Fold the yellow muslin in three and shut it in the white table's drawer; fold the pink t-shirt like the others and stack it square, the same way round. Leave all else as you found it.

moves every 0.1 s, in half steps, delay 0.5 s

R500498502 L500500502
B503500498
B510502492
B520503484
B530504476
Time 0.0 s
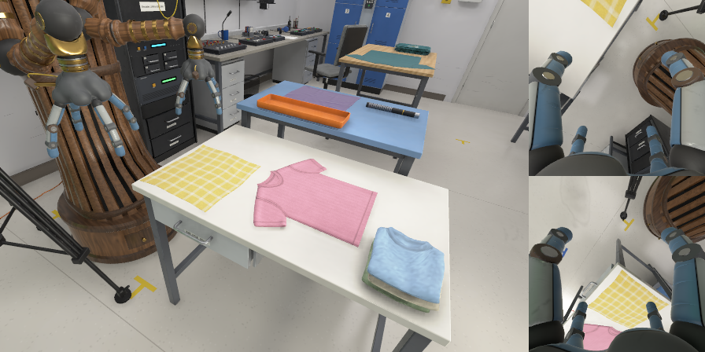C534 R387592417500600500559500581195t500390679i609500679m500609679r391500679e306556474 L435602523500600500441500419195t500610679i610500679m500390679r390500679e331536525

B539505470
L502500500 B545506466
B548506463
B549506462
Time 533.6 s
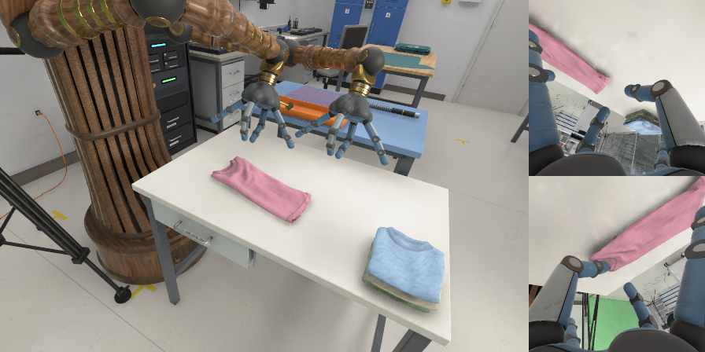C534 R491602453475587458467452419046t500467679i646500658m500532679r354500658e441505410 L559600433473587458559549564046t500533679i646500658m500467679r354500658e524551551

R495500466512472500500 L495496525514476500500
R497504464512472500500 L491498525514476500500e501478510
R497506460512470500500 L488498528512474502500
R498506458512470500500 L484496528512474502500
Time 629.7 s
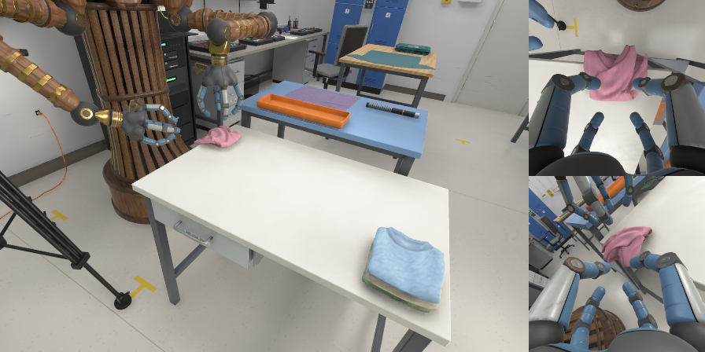C534 R413617492581534547484591461039t500470678i545500679m500529678r452500679e288514454 L459603507500600500465500594084t500552679i552500679m500448678r448500679e499532604

R504498501 L504500501 B499499500
R506500503 L506498501 B498497500
R508498503 L508498501 B497496500
R510498501 L510498501 B496496500
R512498500 L512498502 B495495500
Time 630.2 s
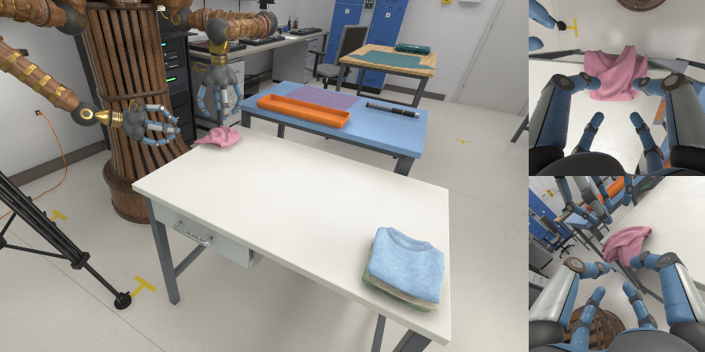C534 R413617492581535547484591461039t500470678i545500679m500529678r452500679e288514454 L459603507500600500465500594084t500552679i552500679m500448678r448500679e499532604

R516498502 L514498502 B494494500
R518498502 L516498502 B494493500
R520500501 L520498501 B494493499
R522500501 L522500501 B493492499
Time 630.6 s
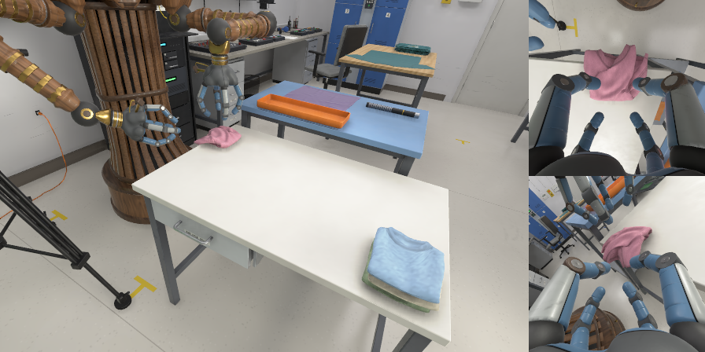C534 R414617492581535547484591461039t500470678i545500679m500529678r452500679e288515454 L460603507500600500465500594084t500552679i552500679m500448678r448500679e498532604

R524498501 L524500501 B492491500
R524496501 L524498501 B491490500
R524498501500498498500 L526496500 B491490500
R526500500 L529498502e500494502 B490490500
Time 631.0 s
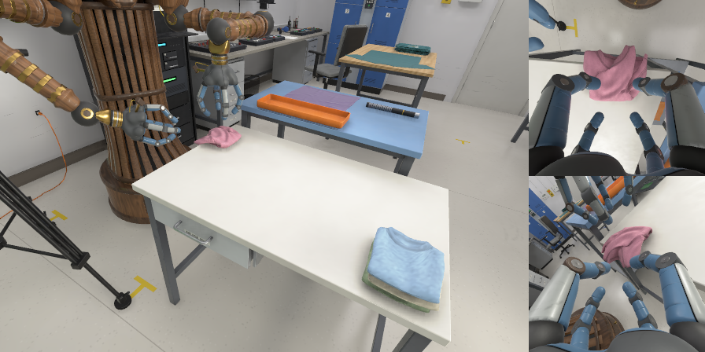C534 R414617492581535547484591461039t500470678i545500679m500529678r452500679e287515454 L460602507500600500465500594084t500552679i552500679m500448678r448500679e495532605

R530500500 L531500502e500494502 B490489499
R531498502 L531498502 B490488499
R530498498 L530496500 B490488500
R532498500 L530498500 B489488500
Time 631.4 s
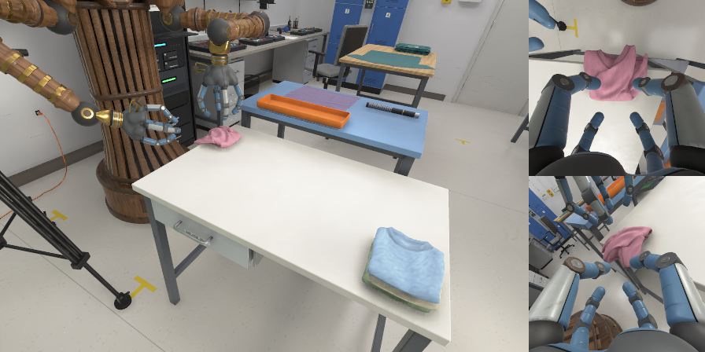C534 R414617492581534548485591461039t500470678i545500679m500529678r452500679e286516453 L459603507500600500465500594084t500552679i552500679m500448678r448500679e490533607

R533498502 L531500502 B489488500
R531498502 L531498502 B489488500
R533498502 L532498500 B489488499
R532498500 L532498500 B489488499
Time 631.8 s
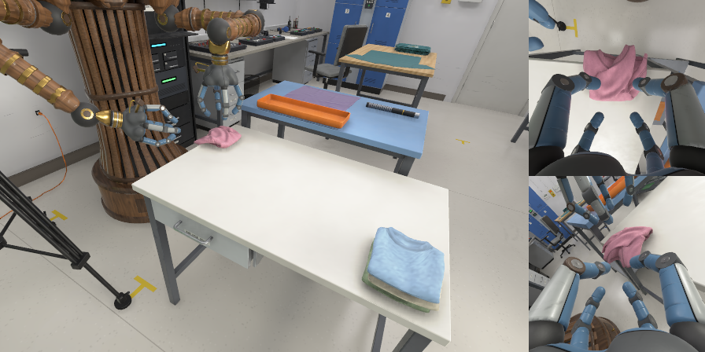C534 R414618492581534548485591461039t500470678i545500679m500529678r452500679e285518454 L460603507500600500465500594084t500552679i552500679m500448678r448500679e484532609

R532498500 L533498502500498498500 B489488500
R530498500 L531498502 B489488500
R529498502 L531498502 B489488499
R528498500 L528498500500500500500e499498496 B490489499
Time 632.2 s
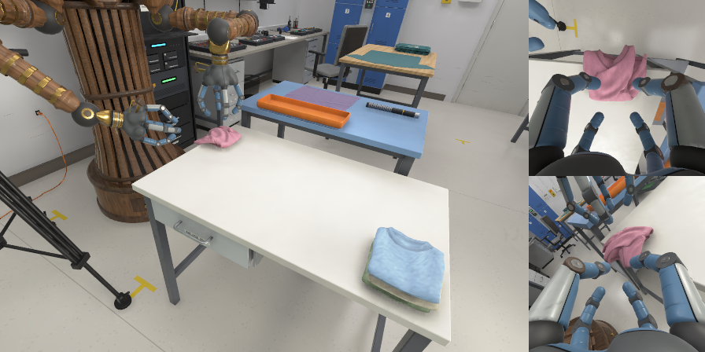C534 R414618492581534548485591461039t500470678i545500679m500529678r452500679e283519454 L460603507500600500465500594084t500552679i552500679m500448678r448500679e477533611

R528498498500500500500e533508504 L528500500 B491489500
R528500500e529510504 L526500500e495500495 B491490500
R524500501e525508505 L524500501 B491490500
R522492501e523506503 L522492501 B492491500
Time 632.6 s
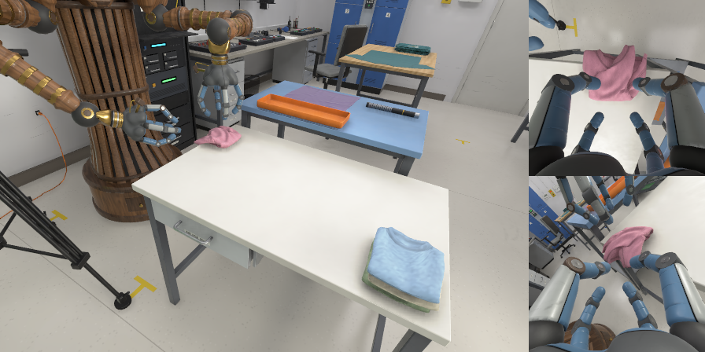C534 R414618492581534548485591461039t500470678i545500679m500529678r452500679e282520455 L460603507500600500465500594084t500552679i552500679m500448678r448500679e470533612

R520498499 L520498501 B492491500
R520500499 L520500499 B493492499
R518498502 L516498500 B494493500
R516500500 L514498500 B494494500
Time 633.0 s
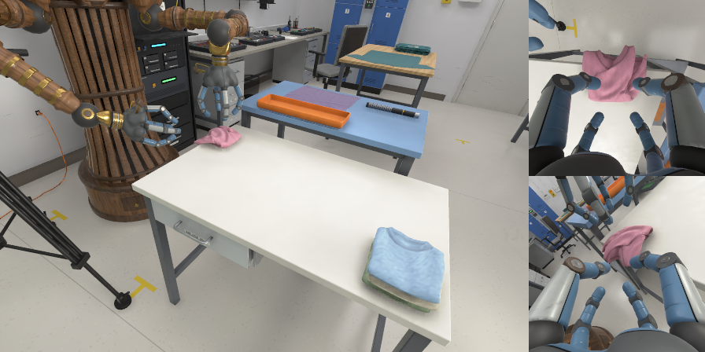C534 R414618492581534548485591461039t500470678i545500679m500529678r452500679e281521456 L460603507500600500465500594084t500552679i552500679m500448678r448500679e464533612

R512498502 L512498502 B495495500
R508498503 L510498503 B496496500
R508498501 L510498501 B497496500
R506500499 L506500499 B497497500
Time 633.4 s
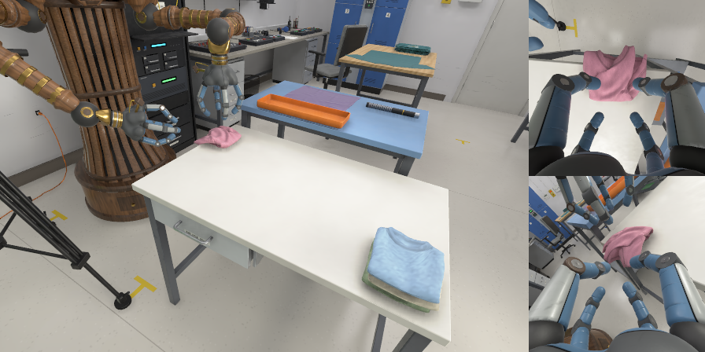C534 R413617492581534548485591461039t500470678i545500679m500529678r452500679e280522457 L459603507500600500465500594084t500552679i552500679m500448678r448500679e458532612

R502498500 L502498500
R500498502 B499499500
hold
hold
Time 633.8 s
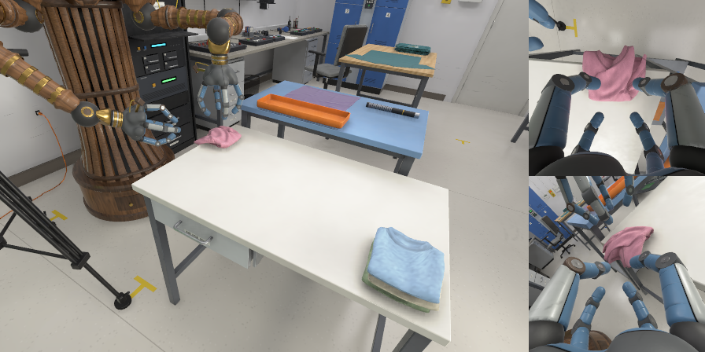C534 R414618492581534548485591461039t500470678i545500679m500529678r452500679e279522458 L460603508500600500465500594084t500552679i552500679m500448678r448500679e455533612

L496498503500500498500
L495498505497498496500
L489498510495498495500
L486498514495496493500
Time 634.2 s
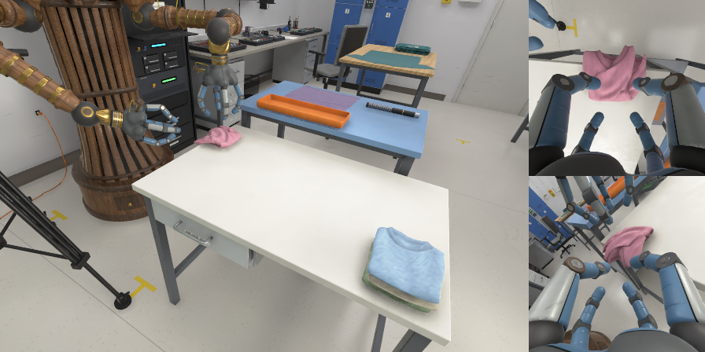C534 R413618492581534548485591461039t500470678i545500679m500529678r452500679e279523458 L459603508500600500465500594084t500552679i552500679m500448678r448500679e454533612

L484496516492496489500
L480496519490496487500
L477498521490494485500
L475500524490494483500e504488530
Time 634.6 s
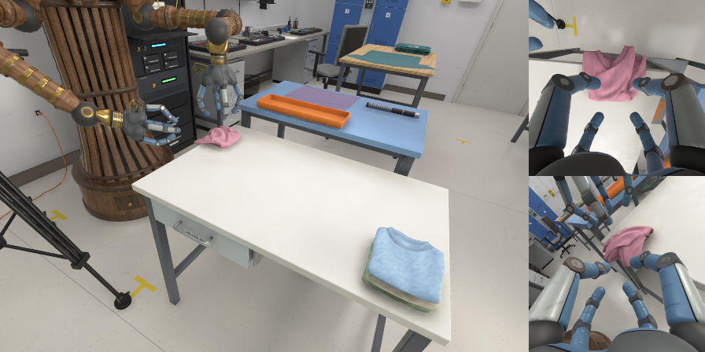C534 R413618492581534548485591461039t500470678i545500679m500529678r452500679e279523458 L459603508502600499464502593084t500552679i552500679m500448678r448500679e454533613

L475498524490494483500e504488526
L473496524488494484500e503494524
L475498522488494484500
L475502522490492483500
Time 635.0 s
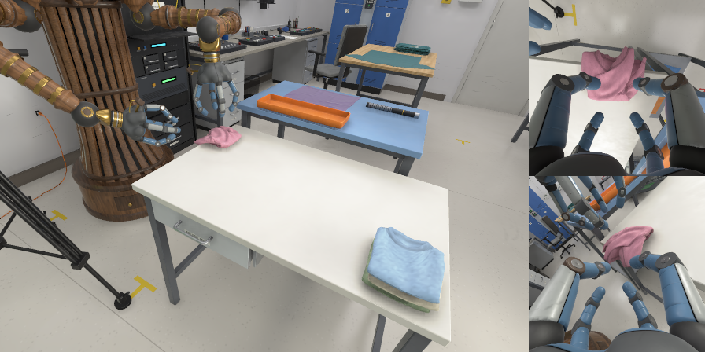C534 R413618492581534548485591461039t500470678i545500679m500529678r452500679e279523458 L455603512511599493461511592084t500552679i552500679m500448678r448500679e456532620

L475500522488492484500
L475498522488494484500
L475502524488494484500
L475506524488494484500
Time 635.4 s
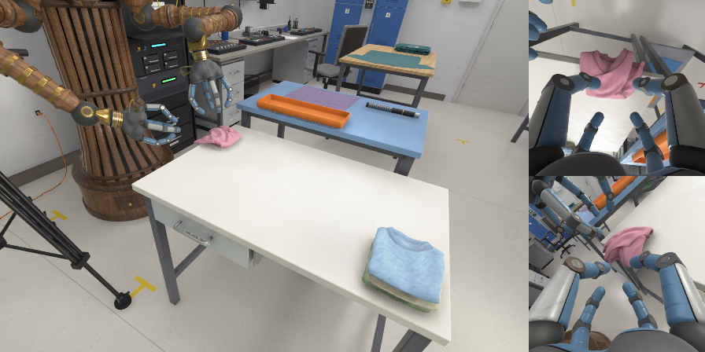C534 R413617492581534548485591461039t500470678i545500679m500529678r452500679e279523458 L450602516525596485459524588084t500552679i552500679m500448678r448500679e457529628

L475510522486496484500
L472512520486496484500e500510500
L473514522486494484500
L475516522486494484500
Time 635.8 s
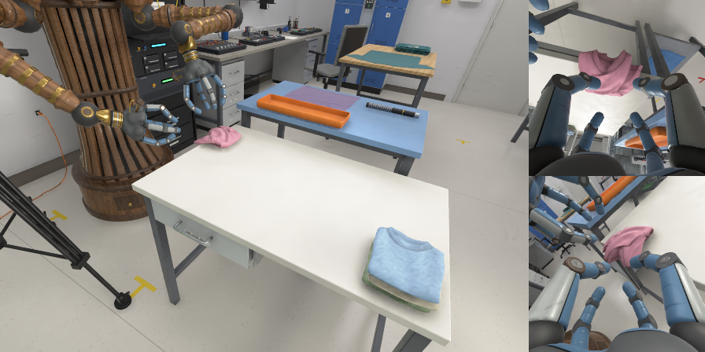C534 R413618492581534548485591461039t500470678i545500679m500529678r452500679e279523458 L446603521538590478459538583084t500552679i552500679m500448678r448500679e457529632

L474518520488496484500
L474520520488496484500
L478520519486494484500
Re508504501 L480520517486494484500e497530476
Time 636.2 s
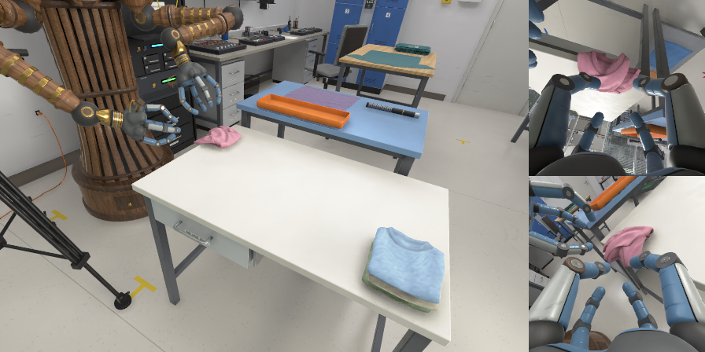C534 R413618492581534548485591461039t500470678i545500679m500529678r452500679e279523458 L441605525550581470461552576084t500552679i552500679m500448678r448500679e457530635

L480522515486494484500e496528470
L482522513486494484500
L483522510486496484500
L485520510486496484500
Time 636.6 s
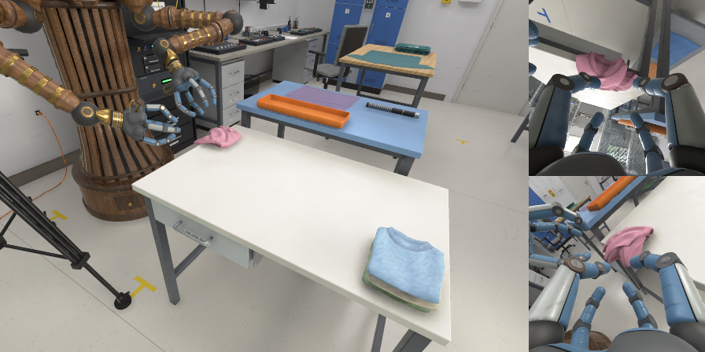C534 R413618492581534548485591461039t500470678i545500679m500529678r452500679e279523458 L436609530561571464466564569084t500552679i552500679m500448678r448500679e458536633

L487520510486496484500
L489522510486498484500
L487524510486498484500e490534469
L489526510483498482500e487536465
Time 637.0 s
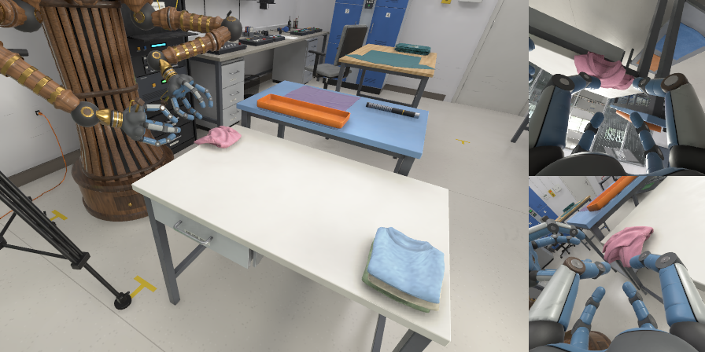C534 R413618492581534548485591461039t500470678i545500679m500529678r452500679e279523458 L433614532571558460472576559084t500552679i552500679m500448678r448500679e457543628

L491526505484498484500e486538468
L493526505486498486500e485546478
L490524503488498487500e485586522
L495520505490498489500e477624570
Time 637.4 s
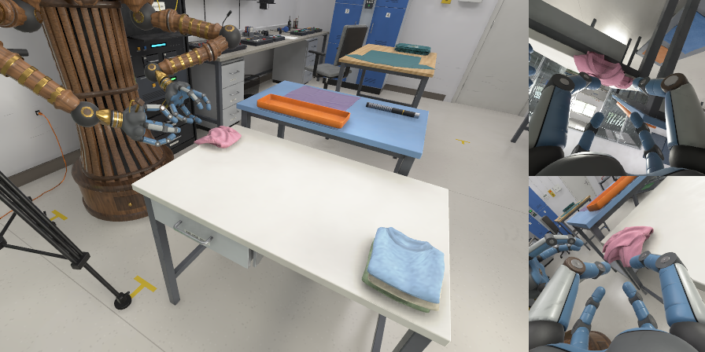C534 R413618492581534548485591461039t500470678i545500679m500529678r452500679e279523458 L431618534578544455480585550084t500552679i552500679m500448678r448500679e455551623

L497514506490498489500e473612570
L499512504490498489500e479572539
L496510503493500491500e484540518
L498508500495500495500e490526514
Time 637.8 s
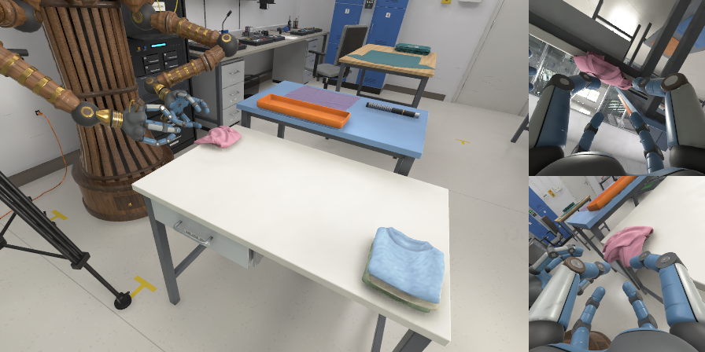C534 R413618492581534548485591461039t500470678i545500679m500529678r452500679e279523458 L429624535583529452490592539084t500552679i552500679m500448678r448500679e453559617

L498504500497500496500e493518511
hold
hold
Lt500503500i492500501m500507500
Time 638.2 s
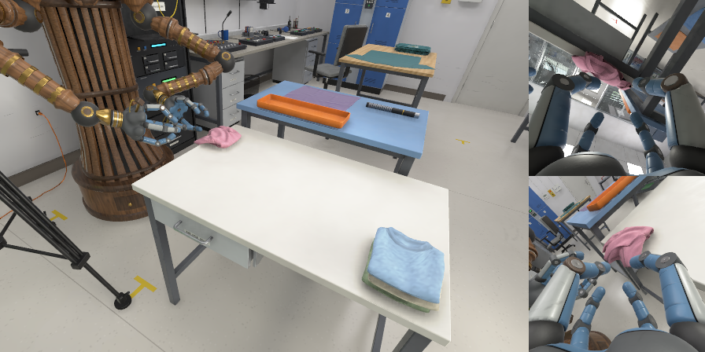C534 R413618492581534548485591461039t500470678i545500679m500529678r452500679e279523458 L428627536585520452496594533084t500552679i552500679m500448678r448500679e448581629

Li494500502
Li490500500
Li485500496
Li485500495
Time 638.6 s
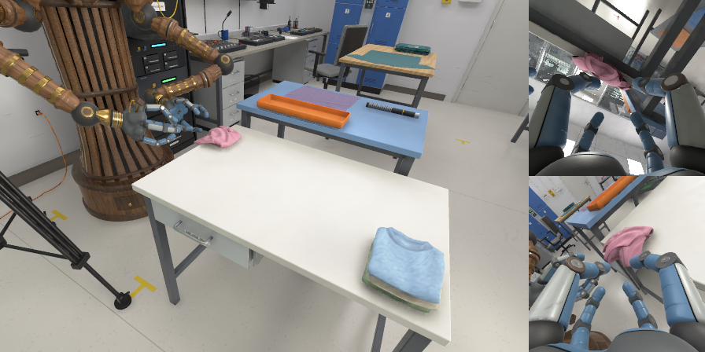C534 R413618492581534548485591461039t500470678i545500679m500529678r452500679e279523458 L428628536586517452498595531084t500552679i552500679m500448678r448500679e446586631

Li486500495
Li486500494
Li487500493
Li487500493
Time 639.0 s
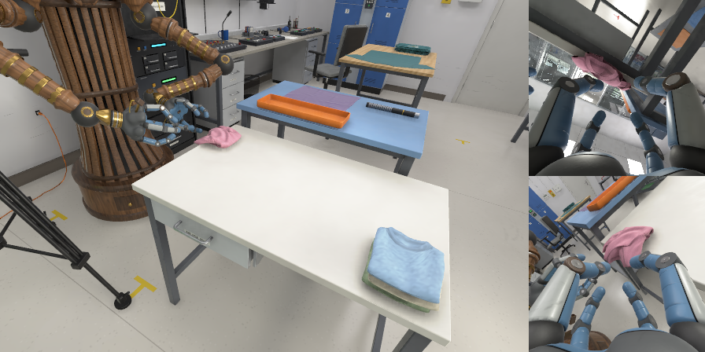C534 R413618492581534548485591461039t500470678i545500679m500529678r452500679e279523458 L428628536586517452498595531081t500555679i544500680m500455678r448500679e446585631

Li487500492
Li488500492
Li488500491
Li489500492
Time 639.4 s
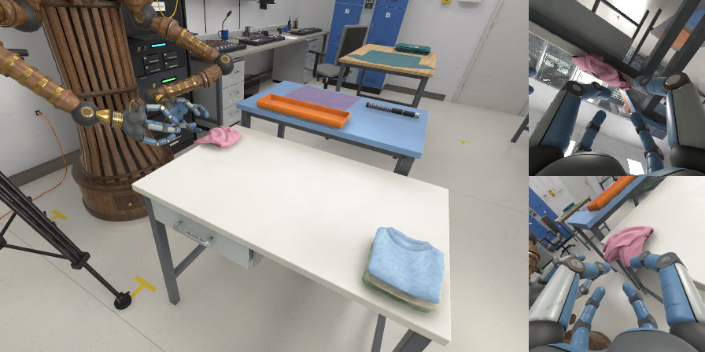C534 R413618492581534548485591461039t500470678i545500679m500529678r452500679e279523458 L428628536586517452498595531080t500555679i525500673m500455678r448500679e446585631

Li490500493
Li491500494
Li491500494
L496498501i492500494
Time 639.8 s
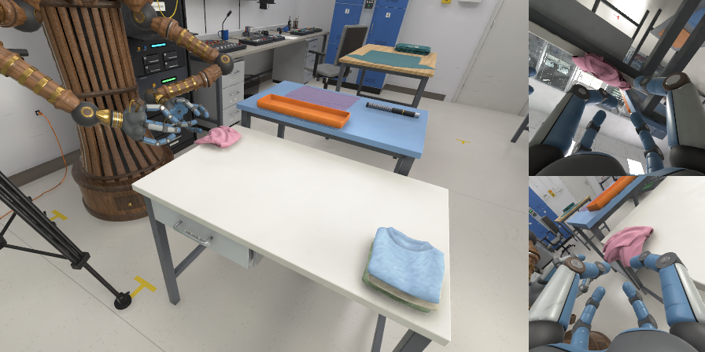C534 R413618492581534548485591461039t500470678i545500679m500529678r452500679e279523458 L428628536586517452498595531080t500555679i509500663m500455678r448500679e446585631

Li492500493
Li492500493
Li492500493
Rt500487500i513500502m500506499r506500501 Li493500494
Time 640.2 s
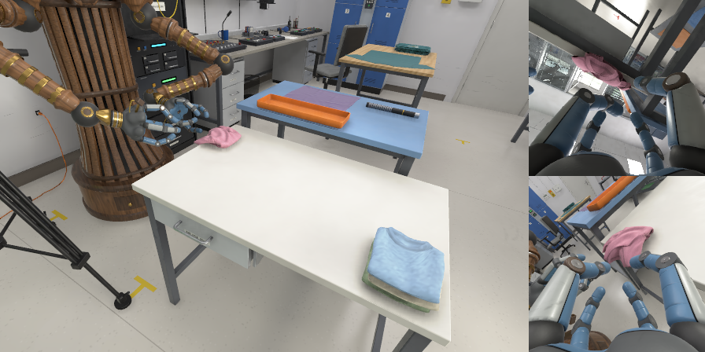C534 R413618492581534548485591461039t500470678i545500679m500529678r452500679e279523458 L428628536586517452498595531080t500555679i497500654m500455678r448500679e446585631

Ri515500503 Li493500493
Rt500488500i515500502m500507499r514500495 Li494500494
Ri515500501m500509500r514500495
Ri516500501m500510501r514500495
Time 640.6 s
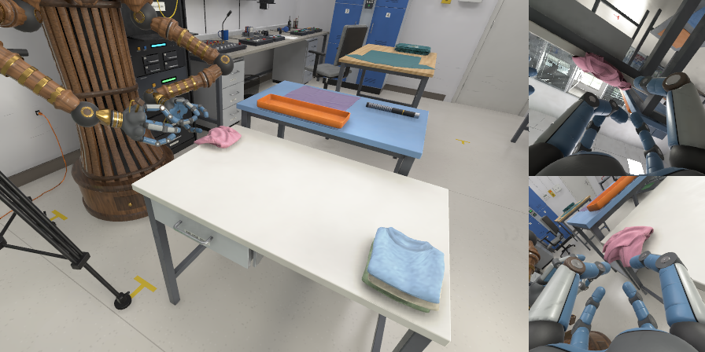C534 R413618492581534548485591461039t500470678i545500679m500529678r452500679e279523458 L428628536586517452498595531080t500555679i487500646m500455678r448500679e446586631

Ri516500500m500511501r514500494
Ri516500500m500509501r513500493
Ri516500499r513500493
Ri516500498r512500492
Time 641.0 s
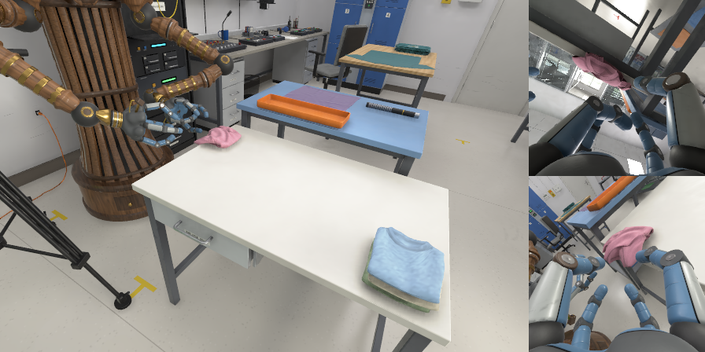C534 R413618492581534548485591461060t500457679i560500681m500536677r463500677e279523458 L428628536586517452498595531080t500555679i479500639m500455678r448500679e446586631

Ri516500497r512500492
Ri516500497r512500491
Ri516500496r511500492
Ri515500495r510500493
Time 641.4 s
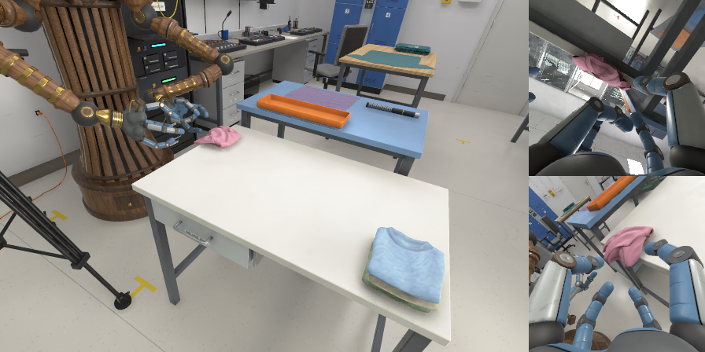C534 R413618492581534548485591461073t500455679i580500682m500548678r480500670e279523458 L428628536586517452498595531080t500555679i478500638m500455678r448500679e446586631

Ri515500494r509500494 L500500500498500500500
R500500500i515500494r508500494 Le496514515
R502504498502498500500i515500493r508500494 L500500500498500500500e491524521
R504508497i515500492r508500494 L498500500494500503500e489524522
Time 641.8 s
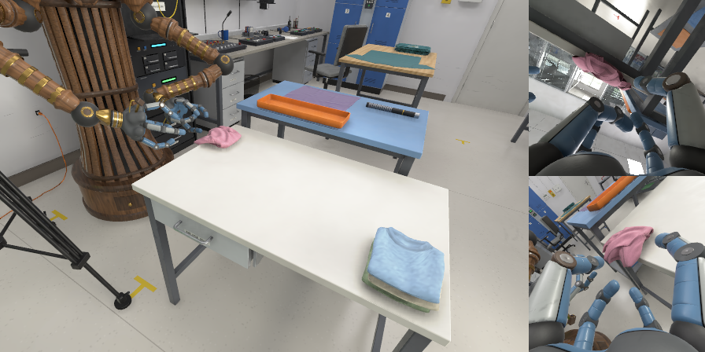C534 R413618492581534548485591461075t500455679i601500679m500549679r495500660e279523458 L428628536586517452498595531080t500555679i478500638m500455678r448500679e446586631

R505510495502498498500i514500492r508500494 L500502498494500503500e489524522
R505510495i511500494r508500493 L500504498492500501500e487526522
R505512495502498498500i508500495r507500493 L500504498492498501500e485530522
R507512495504496497500i505500497r507500493 L500502498492498503500e485526520
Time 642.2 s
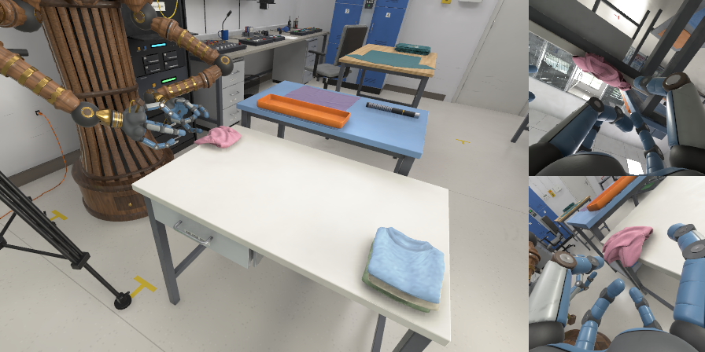C534 R414618492581534548485591461075t500455679i619500672m500549679r505500652e279523458 L428628535586517452498595530080t500555679i478500638m500455678r448500679e445587632

R507514495r506500494 L502504498492500503500e485526522
R507512493504498497500e512530502 L502504498492500503500e485526522
R507512493504498497500e506536499 L500504498492500503500e483526521
R505512493504498497500e508536501 L499504496490500503500e480526519
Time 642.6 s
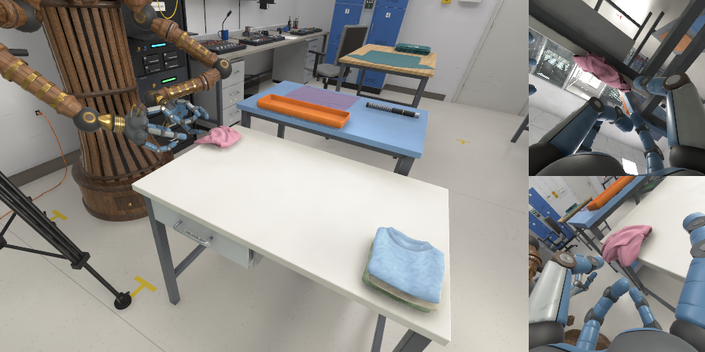C534 R415620491580532550487592462075t500455679i636500663m500549679r515500645e282525459 L428629535586516451496597525080t500555679i478500638m500455678r448500679e443593637

R505514493504498497500e510532503 L500504498490498503500e480526519
R507514495502498498500e515530504 L500504498492498503500e480526519
R507514495502498498500 L500504498492500501500e480524519
R507512493504498497500 L502504498492500501500e480524519
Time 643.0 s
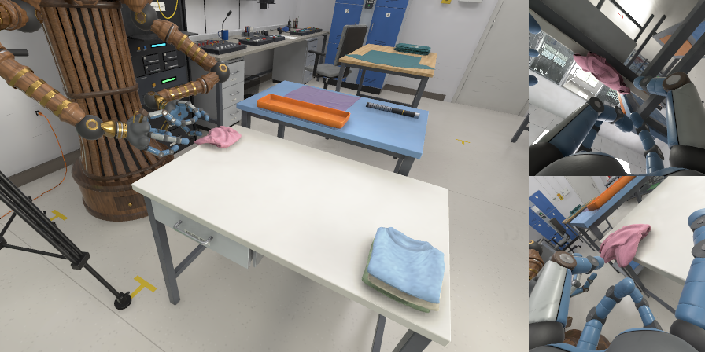C534 R417624490580529553489593465075t500455679i639500661m500549679r522500638e285530459 L429630534586516452493598520080t500555679i478500638m500455678r448500679e439599642

R505512493504498499500 L502504498492500503500e480524517
R505510495502498500500 L500502498494500503500e480524517
R504506497502498498500 L500500498496500501500e480522515
R502502498 L500500498496500501500e480520515
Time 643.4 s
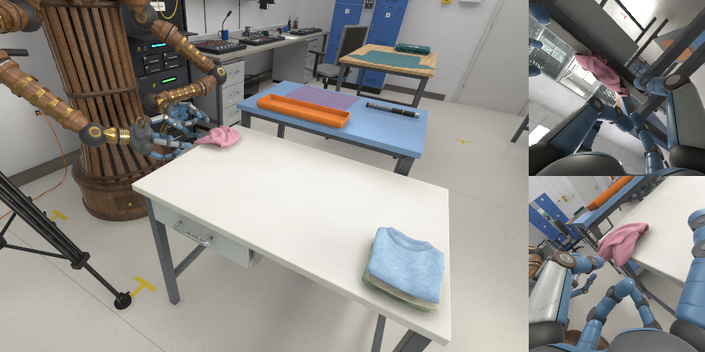C534 R419627488579527555491594467075t500455679i639500661m500549679r522500638e287536459 L429631533586515452490599513080t500555679i478500638m500455678r448500679e435605646

R500502500 Le485514510
R500500500
hold
hold
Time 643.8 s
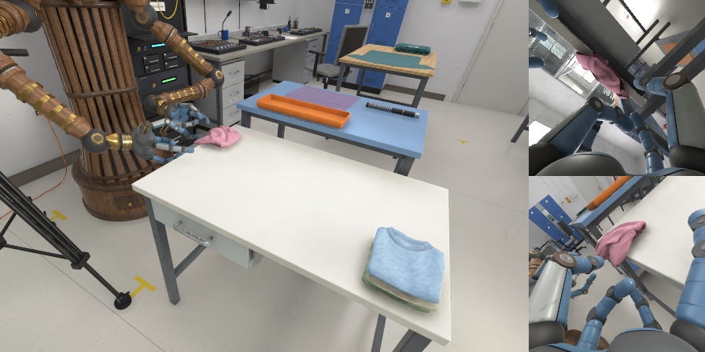C534 R420630487578525557493595469075t500455679i639500661m500549679r522500638e290540461 L430632532586514451488599509080t500555679i478500638m500455678r448500679e430610650

hold
R503498504 L500498500
R505498505 L504496497
R511498509 L509496495
R516498512 L513496492
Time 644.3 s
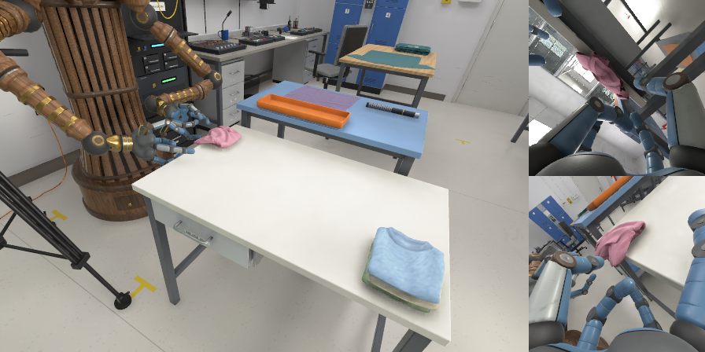C534 R421630486578524558493595469075t500455679i639500661m500549679r522500638e290542461 L430632532586514451488599507080t500555679i478500638m500455678r448500679e427613652

R516500514 L513496492
R516500512 L515496490
R518498514 L515494490
R518498516 L515494492
R518500514 L513496492
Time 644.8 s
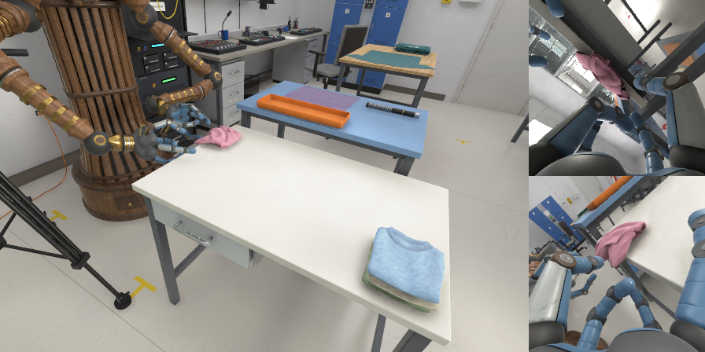C534 R422630487578524558493595469075t500455679i639500661m500549679r522500638e292542461 L431632531586514451488599507080t500555679i478500638m500455678r448500679e427613652

R516500512 L513496490
R516500514 L515494490
R518500514 L515494492
R518500514 L513496492
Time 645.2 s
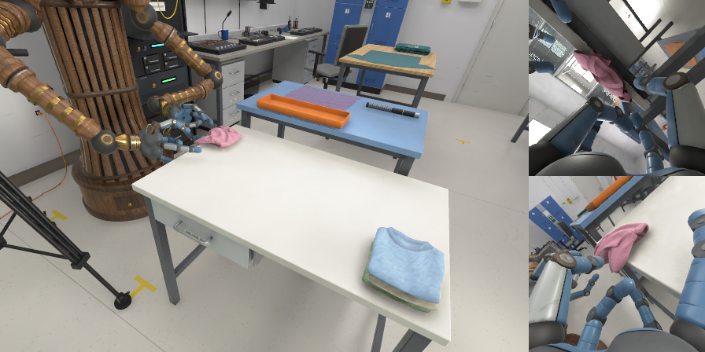C534 R427631490578524558493595469075t500455679i639500661m500549679r522500638e295543463 L435631529586514451488599507080t500555679i478500638m500455678r448500679e428612652

R514500512 L513496490
R509498509 L509496493
R507496505 L506496497
hold
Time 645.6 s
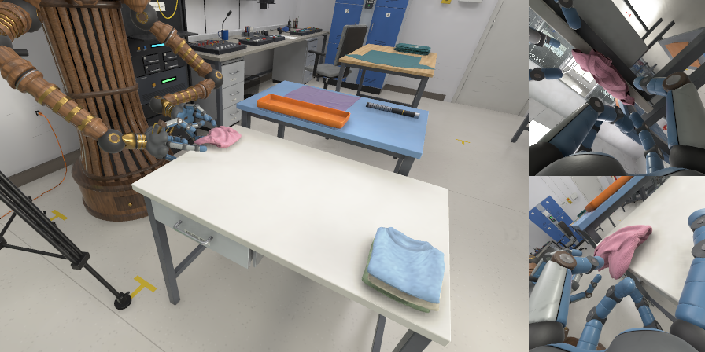C534 R431631493578524558493595469075t500455679i639500661m500549679r522500638e298544464 L439631527586514451488599507080t500555679i478500638m500455678r448500679e429611651

R500498502
hold
hold
hold
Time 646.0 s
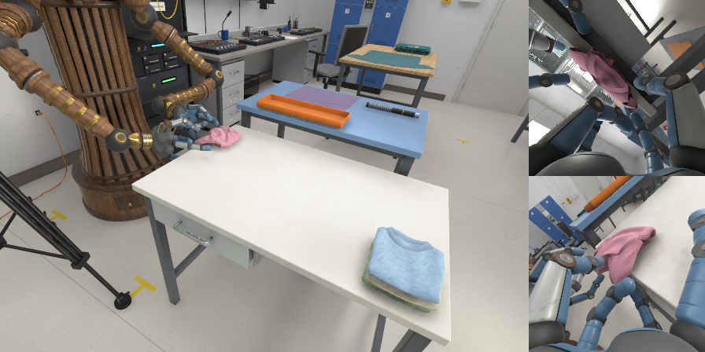C534 R434631496578524558493595469075t500455679i639500661m500549679r522500638e301545466 L442630525586514451488599507080t500555679i478500638m500455678r448500679e429611651

hold
R496498501
R496498499
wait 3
Rt500509503m500494502
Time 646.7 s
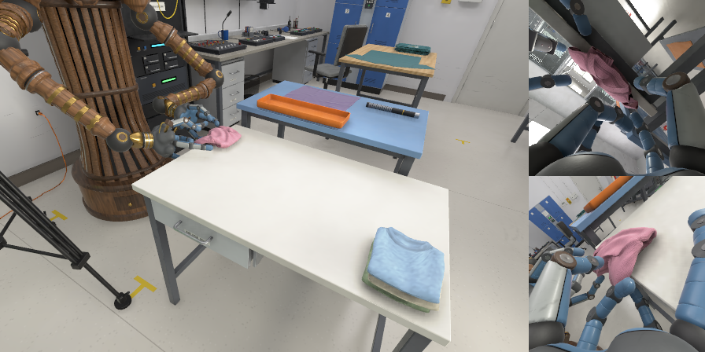C534 R435631496578524558493595469075t500455679i639500661m500549679r522500638e302545466 L442630525586514451488599507080t500555679i478500638m500455678r448500679e430611651

Rt500510502
Rt500510502m500494502
Rt500511501m500494501
Rt500511500m500494501
Rt500511500m500494501
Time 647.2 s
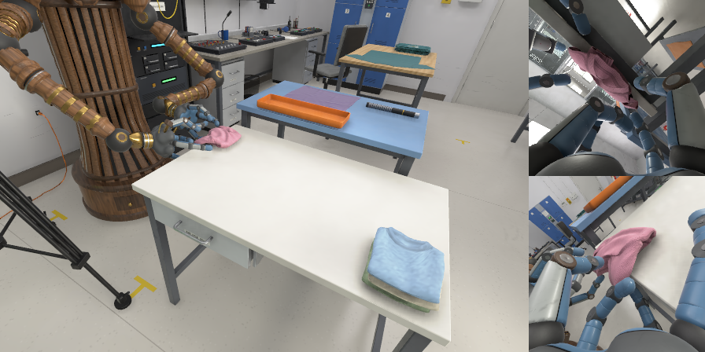C534 R435631496578524558493595469075t500455679i639500661m500549679r522500638e301545466 L442630525586514451488599507080t500555679i478500638m500455678r448500679e430611651

Rt500514497m500493501
Rt500515496m500493501
Rt500517494m500493501
Rt500513494m500492500
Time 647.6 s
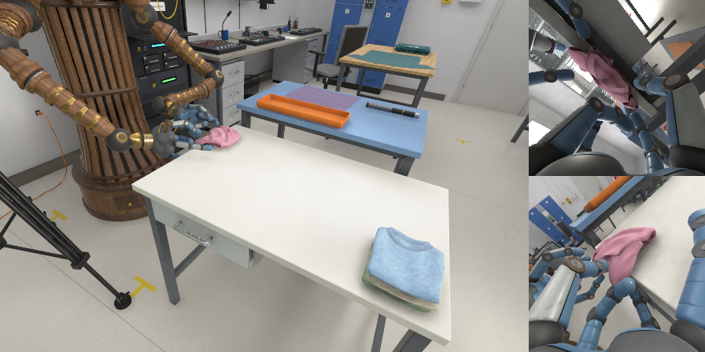C534 R435631496578524558493595469055t500468682i639500661m500543681r522500638e301545466 L442630525586514451488599507080t500555679i478500638m500455678r448500679e430611651

Rt500508496m500491498
Rm500489497
Rm500489497 Lt500490500m500507501
Rm500490497 Lt500492504
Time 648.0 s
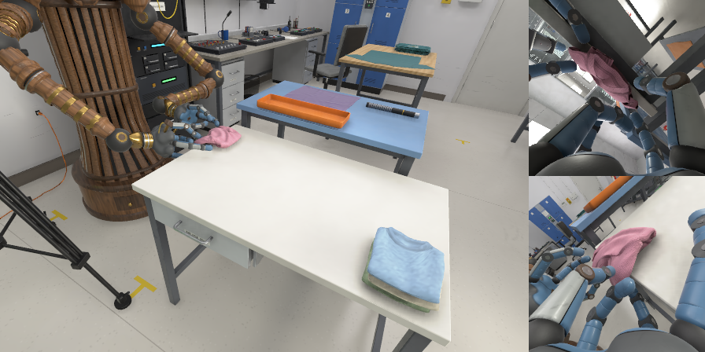C534 R435631496578524558493595469030t500486679i639500661m500535683r522500638e301545466 L442630525586514451488599507080t500555679i478500638m500455678r448500679e429611651

Rm500489496 Lt500490503m500506501
Rm500489496 Lt500490502m500506501
Rm500489495 Lt500490502m500506501
Rm500488494 Lt500489501m500507501
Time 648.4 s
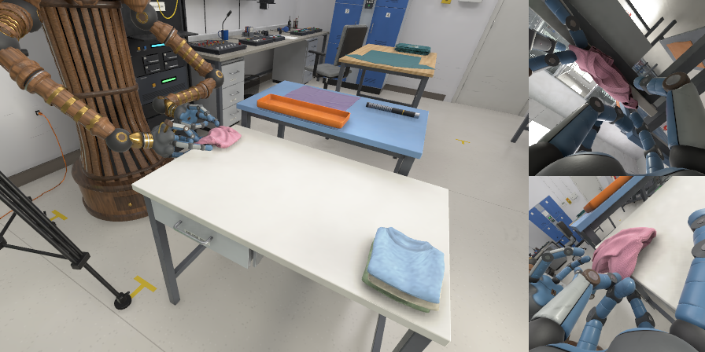C534 R435631496578524558493595469007t500498674i639500661m500525682r522500638e301545466 L442630525586514451488599507080t500555679i478500638m500455678r448500679e430611651

Rm501487494 Lt500489501m500507501
Lt500486498m500507500
Lt500484496m500507500
Rm500486493 Lt500482494m500507499
